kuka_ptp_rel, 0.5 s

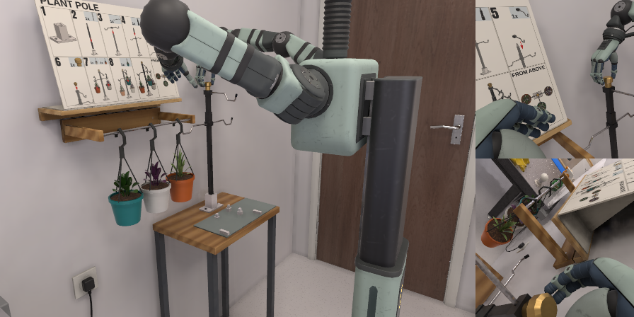R joints 123 19 23 33 -12 -82 -71, 639 -244 1264, 6 -11 -99, 25 96 -9, 37, tips 12 15 105, 20 64 105, 5 64 106, -8 34 55. L joints 136 54 61 116 21 -10 -18, 494 64 1288, -4 -70 -72, -92 30 -24, 81, tips 13 10 103, 18 -89 104, 3 -89 105, -11 -90 102. Torso joints 840. Base. Camera -215 917 1333, 50 -82 -26, -85 -52 -1

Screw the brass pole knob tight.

R: PTP_REL {A1 1.35, A2 0.45, A3 -0.79, A4 2.56, A5 -0.51, A6 1.25, A7 0.37}
R: GRIP(11.0)
R: SET_thumb({thumb_x 0.0, thumb_y 5.5, thumb_z 0.1})
R: SET_index({index_x 0.5, index_y -5.8, index_z 0.1})
R: SET_middle({middle_x 0.0, middle_y -9.6, middle_z 0.1})
